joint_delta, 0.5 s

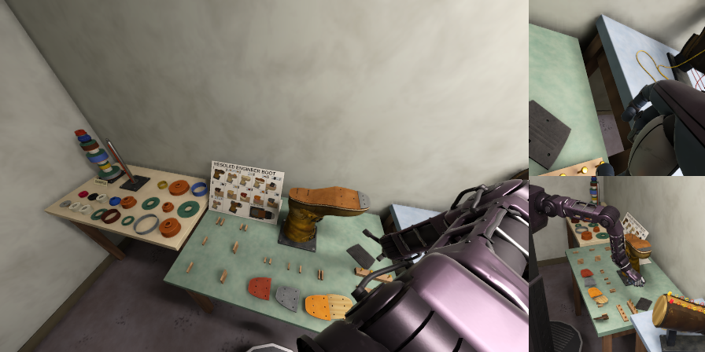R joints 2 94 -75 96 -160 43 -25, 168 -591 169, 1 -1 -100, 1 -100 1, 31, tips 13 9 91, 13 69 91, 5 37 62, -8 34 56, -18 33 50. Torso joints 773. Base. Camera 122 -46 823, 66 -38 -65, -50 -87 0

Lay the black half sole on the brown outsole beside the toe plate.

R504503497502502500498501t500500500i500501500m500500499r500500499l500500499 T470 B500500500
